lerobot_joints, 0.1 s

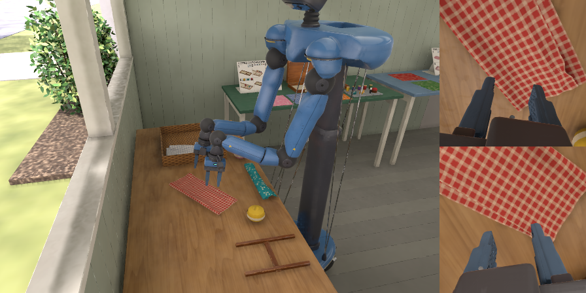R joints -16 10 99 4 -94 -58, 527 -69 90, 22 14 -96, 94 -28 18, 44. L joints -19 10 102 -9 -105 -84, 499 106 101, 16 10 -98, -97 18 -14, 43. Torso joints 723. Base. Camera 714 1256 929, -19 -86 -48, -97 22 -2
{"right_j1.pos": -16.2, "right_j2.pos": 10.2, "right_j3.pos": 98.9, "right_j4.pos": 4.3, "right_j5.pos": -94.3, "right_j6.pos": -57.6, "right_grip.pos": 46, "left_j1.pos": -18.9, "left_j2.pos": 9.6, "left_j3.pos": 102.4, "left_j4.pos": -8.6, "left_j5.pos": -105.1, "left_j6.pos": -83.9, "left_grip.pos": 46, "t1.pos": 722.9, "forward.pos": 0.0, "left.pos": 0.0, "turn_left.pos": 0.0}

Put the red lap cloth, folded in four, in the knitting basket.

{"right_j1.pos": -18.3, "right_j2.pos": 10.7, "right_j3.pos": 97.6, "right_j4.pos": 3.4, "right_j5.pos": -94.4, "right_j6.pos": -48.5, "right_grip.pos": 46, "left_j1.pos": -17.9, "left_j2.pos": 12.4, "left_j3.pos": 97.9, "left_j4.pos": -6.3, "left_j5.pos": -104.0, "left_j6.pos": -91.8, "left_grip.pos": 46, "t1.pos": 722.9, "forward.pos": 0.0, "left.pos": 0.1, "turn_left.pos": 0.0}
